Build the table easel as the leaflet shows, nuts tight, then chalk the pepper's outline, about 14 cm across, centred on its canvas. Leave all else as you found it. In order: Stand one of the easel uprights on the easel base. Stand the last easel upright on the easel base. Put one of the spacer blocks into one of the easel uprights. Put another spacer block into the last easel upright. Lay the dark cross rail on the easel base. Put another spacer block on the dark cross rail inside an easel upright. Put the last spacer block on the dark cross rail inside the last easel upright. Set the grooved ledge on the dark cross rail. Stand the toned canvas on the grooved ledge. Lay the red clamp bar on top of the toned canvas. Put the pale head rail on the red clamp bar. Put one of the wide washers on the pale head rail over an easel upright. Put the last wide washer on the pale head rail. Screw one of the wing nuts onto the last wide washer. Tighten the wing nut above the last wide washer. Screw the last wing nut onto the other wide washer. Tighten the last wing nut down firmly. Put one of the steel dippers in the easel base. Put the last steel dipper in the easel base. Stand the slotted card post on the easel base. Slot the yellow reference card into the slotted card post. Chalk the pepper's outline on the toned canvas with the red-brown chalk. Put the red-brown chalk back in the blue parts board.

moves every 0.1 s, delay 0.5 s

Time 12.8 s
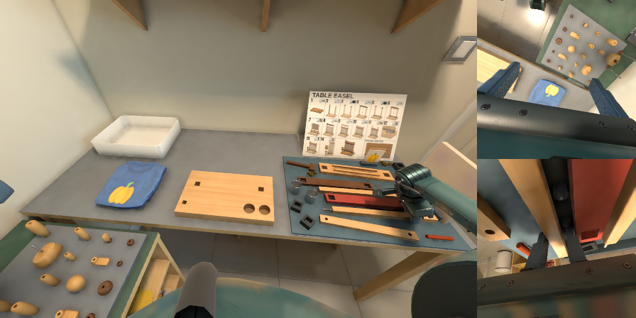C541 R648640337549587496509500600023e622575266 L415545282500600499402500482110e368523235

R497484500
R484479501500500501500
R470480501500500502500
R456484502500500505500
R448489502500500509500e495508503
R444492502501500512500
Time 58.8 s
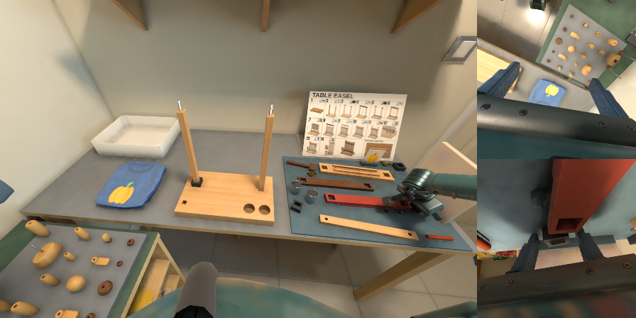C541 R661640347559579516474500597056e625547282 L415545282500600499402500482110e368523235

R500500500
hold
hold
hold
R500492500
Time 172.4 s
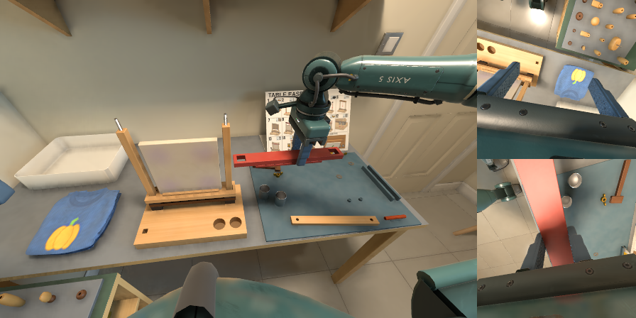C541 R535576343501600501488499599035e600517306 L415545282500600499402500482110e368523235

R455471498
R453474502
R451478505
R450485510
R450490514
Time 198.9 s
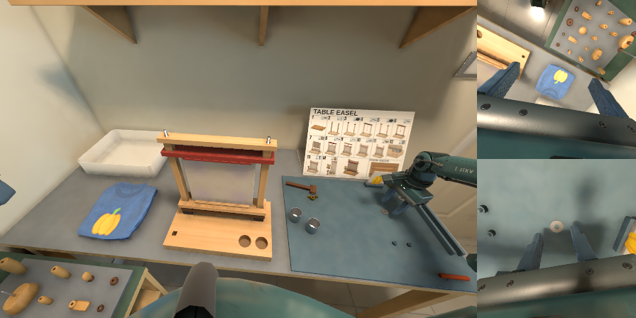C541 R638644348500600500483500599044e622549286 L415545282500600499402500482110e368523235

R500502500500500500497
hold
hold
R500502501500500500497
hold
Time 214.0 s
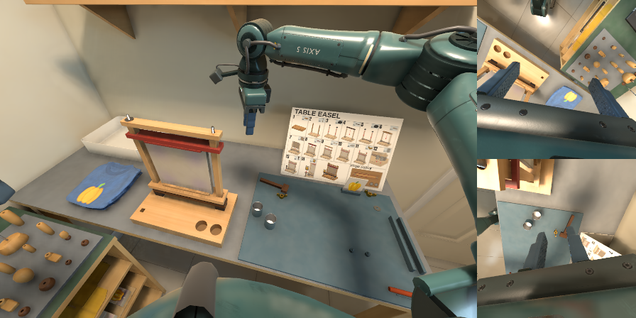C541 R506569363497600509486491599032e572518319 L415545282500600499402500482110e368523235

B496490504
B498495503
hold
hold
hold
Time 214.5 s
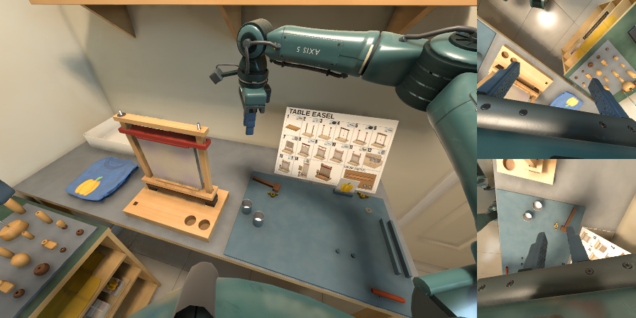C541 R506569363497600509486491599032e573518320 L415545282500600499402500482110e368523235

hold
hold
hold
R508505499500500500506
R519511497
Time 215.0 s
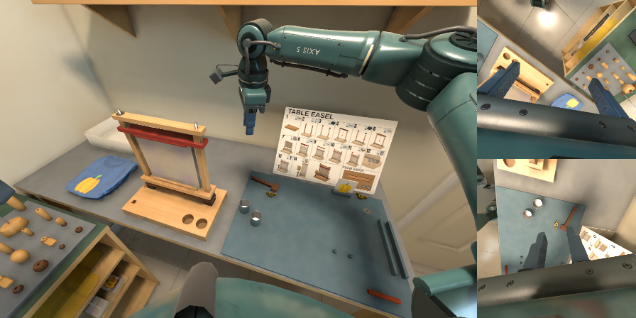C541 R506569363497600509486491599032e572518319 L415545282500600499402500482110e368523235

R533518496
R542523495499499500500
R547526494
R548526493499499499500
R548526493499499499500
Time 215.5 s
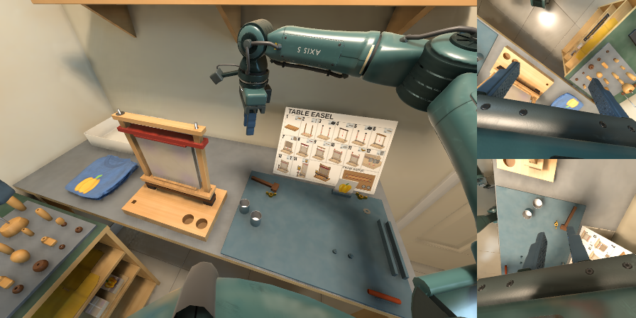C541 R508570363497600509486491599037e574519319 L415545282500600499402500482110e368523235

R547527494499499499500
R547526494499499499500e530509480
R548526493499499499500
R548525493499499499500
R548527493498499499500
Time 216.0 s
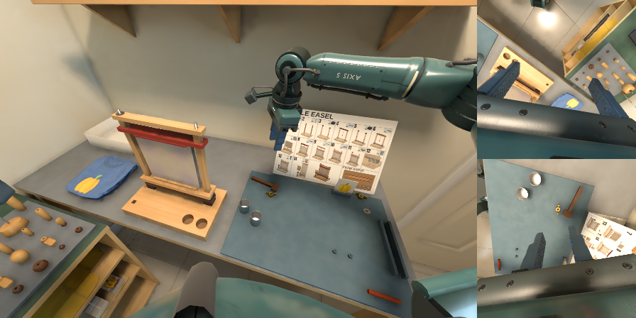C541 R529582360497600507485492599038e593525313 L415545282500600499402500482110e368523235

R547526494
R547526494499499500500
R547526493499499499500
R547526493499499499500
R548526494
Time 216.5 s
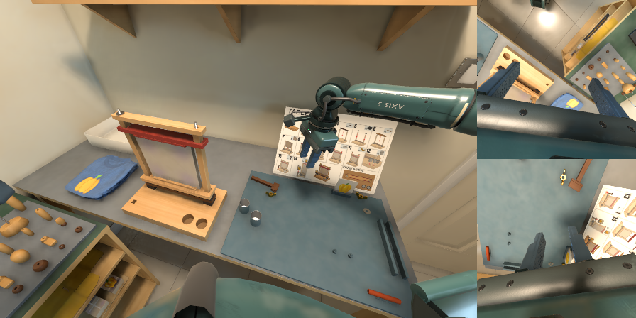C541 R555596357499600506483494598038e610532302 L415545282500600499402500482110e368523235

R547526494499499500500
R547526494499499499500
R547526494499499499500
R547526493e506502490
R547526493499499499500
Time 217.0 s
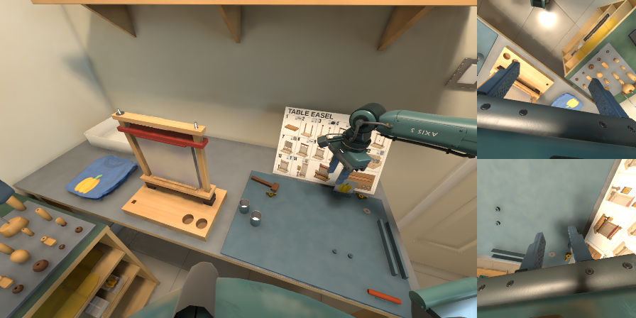C541 R580610354499600503480497598038e620538290 L415545282500600499402500482110e368523235

R541527495
R534529495
R520525497
R508519499
R501510501
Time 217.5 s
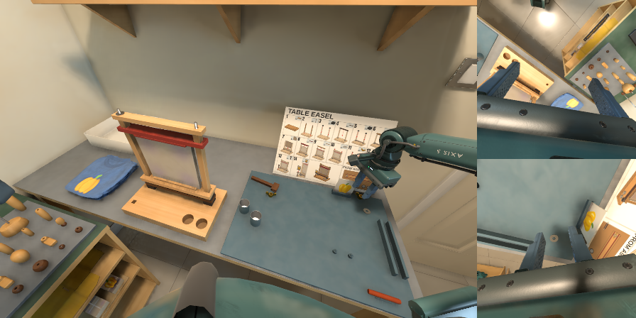C541 R606624350500600501479499598038e625541282 L415545282500600499402500482110e368523235

hold
hold
hold
R499508500
R499517500
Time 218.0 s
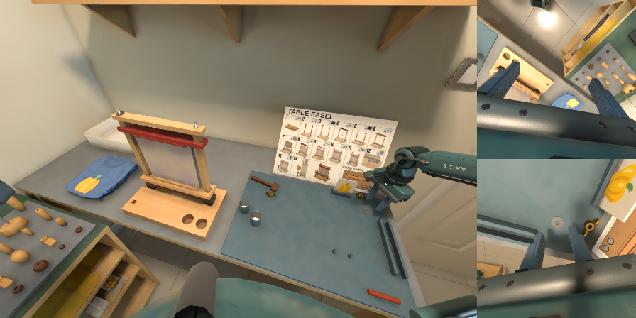C541 R621638348501600500478500597038e624545283 L415545282500600499402500482110e368523235

R500521500
R500520501
R500516500
R500512500
R500507500
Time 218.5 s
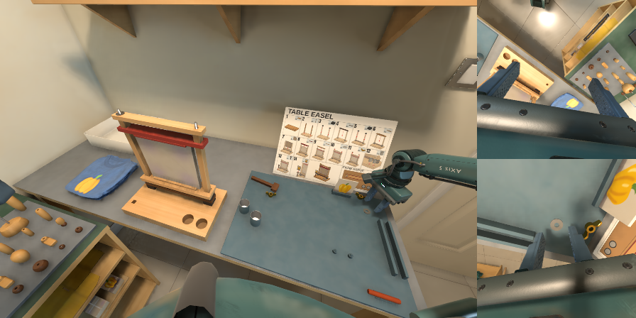C541 R621641349501600500478500598038e624545284 L415545282500600499402500482110e368523235

hold
hold
R499501500500500500497
R499501500500500500496
hold
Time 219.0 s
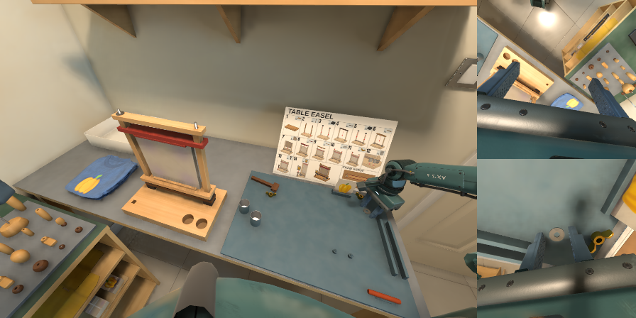C541 R621650349501600500478500598038e621549288 L415545282500600499402500482110e368523235

R500501500500500500497
hold
R500501500500500500497
hold
R500501500500500500497
hold
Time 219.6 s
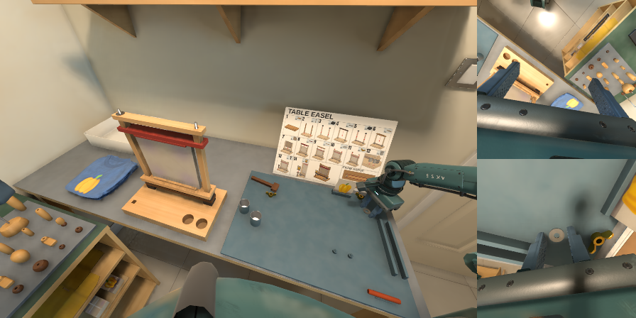C541 R621650349501600500478500598031e621549288 L415545282500600499402500482110e368523235

R500501500500500500497
hold
R500501500500500500497
hold
hold
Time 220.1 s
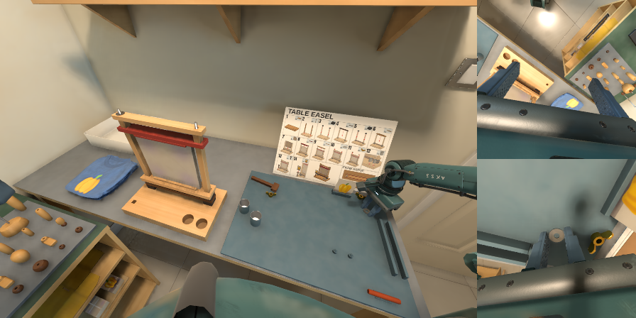C541 R621650349501600500478500598025e621549288 L415545282500600499402500482110e368523235

R500501500500500500496
R500501500500500500509
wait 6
R500494500
R498485500
R488474501
R477468501
R466468502500498500500
R458469502
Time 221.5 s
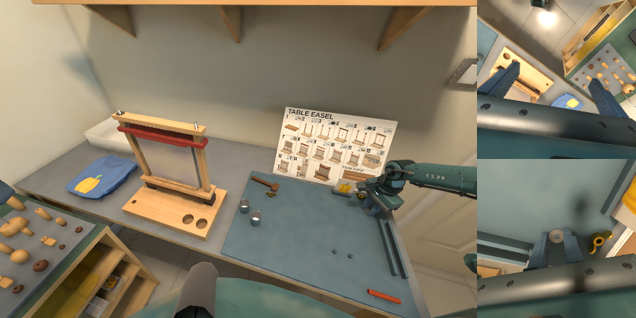C541 R621649348501600500478500598022e621549288 L415545282500600499402500482110e368523235

R455471502499497500500e499489503
R455471502499497500500e496488509
R455471503500497500500e495490509
R455472502500496501500
R455472502500496501500
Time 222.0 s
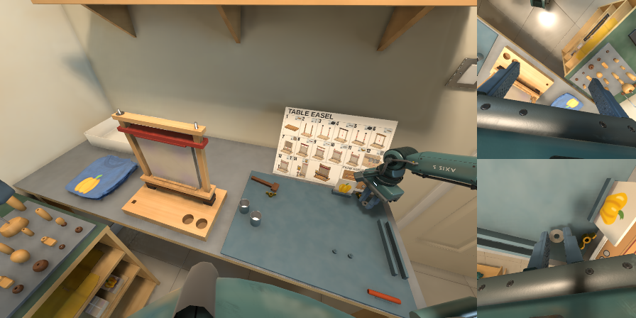C541 R609635349501600501476499597022e624544284 L415545282500600499402500482110e368523235

R455471503500496500500
R455471503499497500500
R455471502499497500500
R455472502500496500500
R455471502500496500500
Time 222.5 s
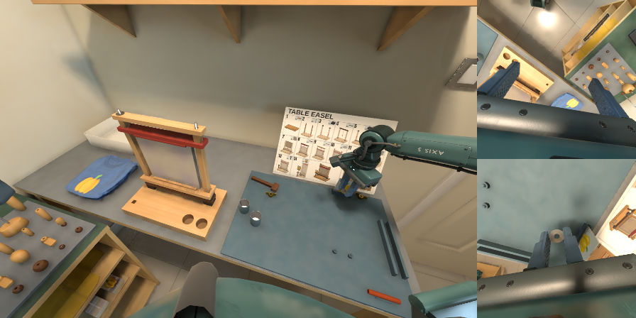C541 R585619350500600501470499596022e621539289 L415545282500600499402500482110e368523235

R455471502500497501500e477485522
R455471503500497501500
R455472503500496500500
R455471502500496500500
R455471502500497500500
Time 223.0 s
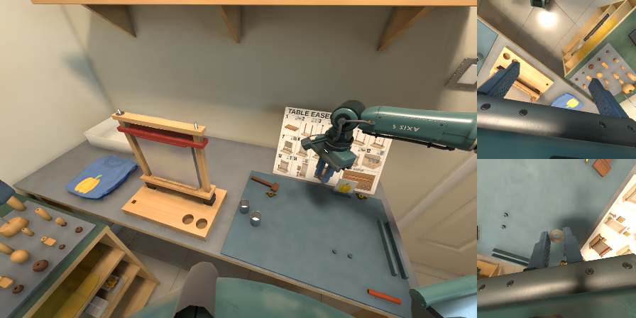C541 R563605351501600501465499594022e614535298 L415545282500600499402500482110e368523235

R455471502500497500500
R455471502500496500500
R455472503500496501500
R455472503500497501500e462483511
R455471502500497500500
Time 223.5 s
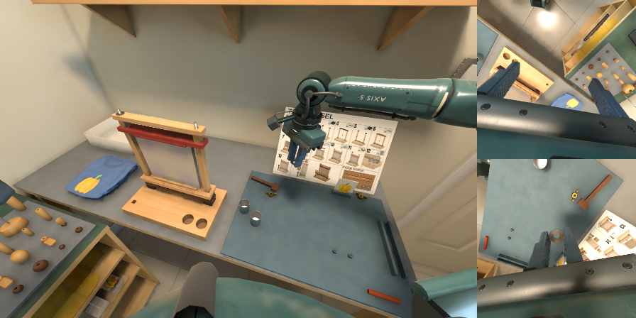C541 R539589352501600501459499591022e600528309 L415545282500600499402500482110e368523235

R456471502500496500500
R456472502500496500500
R456472503501497500500
R455472503501497500500
R455472502
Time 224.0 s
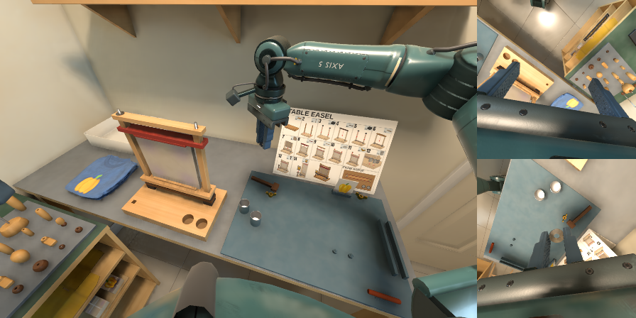C541 R514573353501600501454500589022e581520317 L415545282500600499402500482110e368523235

R458475502500498500500
R466484502
R476496501
R488506501
R496511501
